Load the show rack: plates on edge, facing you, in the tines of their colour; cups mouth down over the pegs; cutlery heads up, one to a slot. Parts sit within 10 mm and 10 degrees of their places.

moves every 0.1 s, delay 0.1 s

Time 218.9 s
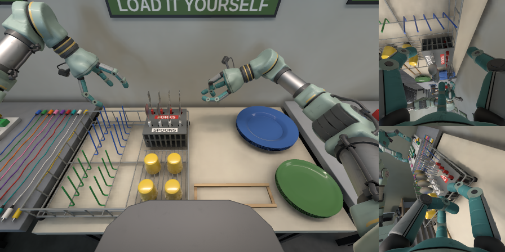C546 R516589384412548500548588499029t500525611i518511646m482510646e593568318 L432580374542590509458511590109t500563646i554469647m446469646e389553305 E500546

hold
Rt500500501
R501497498 L501497498
R500493498e495495502 L501492498e504496503
R500486498e495487502 L501485498e504489503
R500477498t500500499e495478502 L501477499e504480503
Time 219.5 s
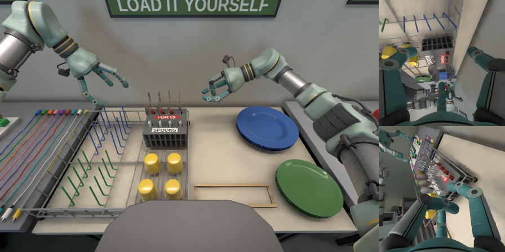C546 R516588384412548500548588500029t500525611i518511646m482510646e594568318 L432579374542590509457511590109t500563646i554469647m446469646e389552305 E500546

R500470498e496471502 L501470499e504472503
R501464498e496468503 L501464499e504466503
R501465498t500500501e496469503 L501464498e504467503
R501469498e495471502 L501468498e503471503
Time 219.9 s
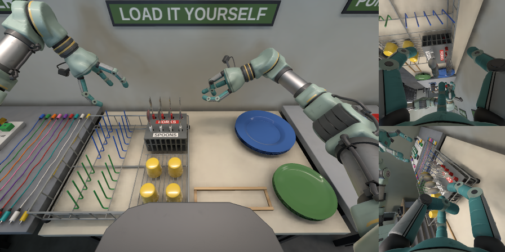C546 R516588384412548500548588500029t500525610i518511646m482510646e594567318 L432579374542590509458511590109t500563646i554469647m446469646e390551305 E500546

R500470498e495471502 L501470498e503472503
R500469498e495470502 L501469499e503471503
R500468498t500500499e495469502 L501468499e503469503
R500468498e495469502 L500469499e503469503
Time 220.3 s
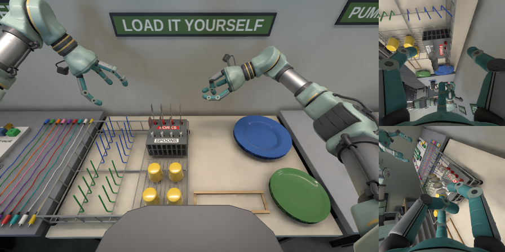C546 R516587384412548500548588500029t500525611i518511646m482510646e594568318 L432578373542590509458511590109t500563646i554469647m446469646e390552305 E500546

R501469498e495469502 L500469498e503469502
R501468498t500500501e495469502 L500468498e503469503
R501470498e495469502 L501470498e503470502
R500475498e495472502 L501475499e503474502
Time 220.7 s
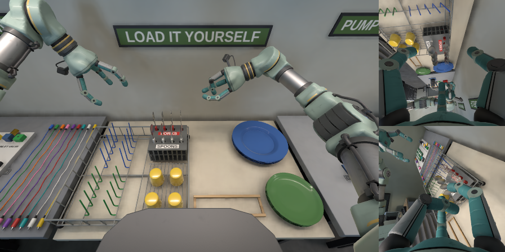C546 R516587384412548500548588500029t500526611i518511646m482510646e594568318 L432578373542590509458511590109t500563646i554469647m446469646e389552305 E500546

R500483498 L501483499e503482502
Rt500500499
hold
hold
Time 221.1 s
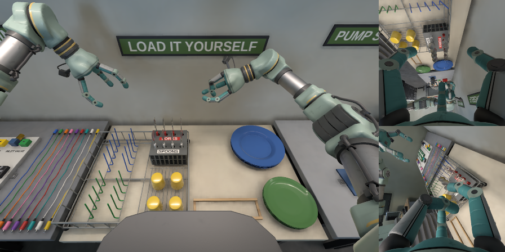C546 R516589384412548500548588500029t500526611i518511646m482510646e594569318 L432580374542590509458511590109t500563646i554469647m446469646e389554305 E500546

L501497498
Rt500500501
R501497498
hold
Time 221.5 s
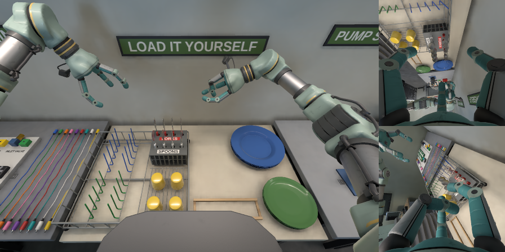C546 R516589384412548500548588500029t500526611i518511646m482510646e594569318 L432580373542590509458511590109t500563646i554469647m446469646e389553305 E500546

Rt500500499 B499498492
B496493477
B492488459
Rt500500501 B490484446
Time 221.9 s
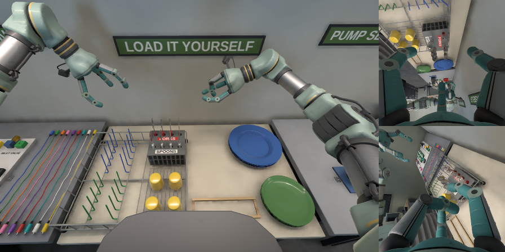C546 R516589384412548500548588500029t500526610i518511646m482510646e596569317 L432580373543590509458512590109t500563646i554469647m446469646e391553304 E500546

Rt500500501 B488481437
B487480434
B488481436
Rt500500499 B489484443
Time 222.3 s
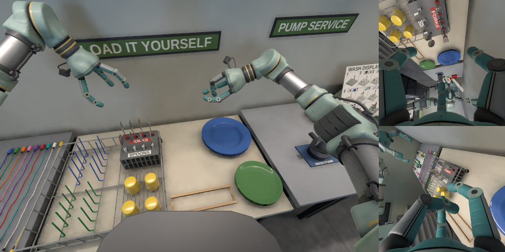C546 R517589384412548500548588500029t500526611i518511646m482510646e594569317 L432580373542590509458511590109t500563646i554469647m446469646e389553305 E500546

B492488456
B495492472
Rt500500501 B498497488
hold
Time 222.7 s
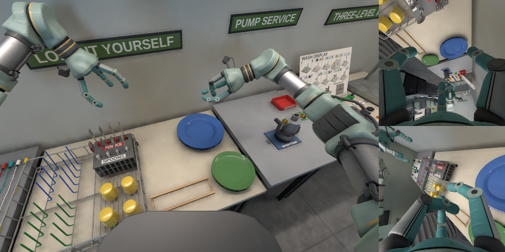C546 R516588384412548500548588500029t500526610i518511646m482510646e592569319 L431580374542590509458511590109t500563646i554469647m446469646e388553306 E500546

hold
hold
Rt500500499
hold
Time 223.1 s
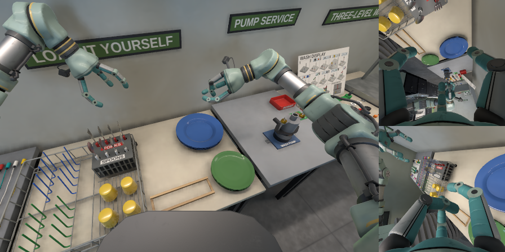C546 R516589384412548500548588500029t500526612i518511646m482510646e594569318 L432580373542590509458511590109t500563646i554469647m446469646e390553305 E500546

hold
hold
hold
hold
